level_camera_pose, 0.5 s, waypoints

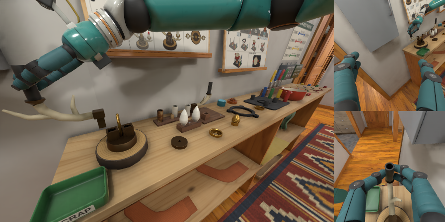R -237 33 195, -74 52 -41, -49 -1 87, 10, tips 0 -14 144, 12 12 146, -12 14 147. L -416 -84 -256, -6 20 98, 91 41 -3, 126, tips 0 75 145, 12 -74 147, -12 -74 147. Base. Head -29 25. Camera 1071, 0 42 91, 100 0 0
R441508299426552459451499587010t500500500i500500500m500500500 L396479186494520598591541497126t500500500i500500500m500500500 B500500500 E500500

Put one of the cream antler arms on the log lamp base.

R444511302425553461452497588000t500524487i500481491m500478490
